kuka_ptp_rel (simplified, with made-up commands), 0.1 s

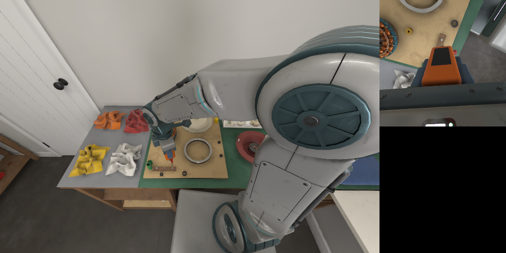R joints -18 6 35 126 -5 49 117, 283 278 208, 0 -1 -100, -87 -49 1, 42. Torso joints 530. Base. Camera 0 158 717, 64 7 -77, 10 -99 0

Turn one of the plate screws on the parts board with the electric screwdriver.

PTP_REL {A1 0.03, A2 -0.16, A3 0.00, A4 -0.16, A5 0.14, A6 0.29, A7 -0.13}
GRIP(31.8)
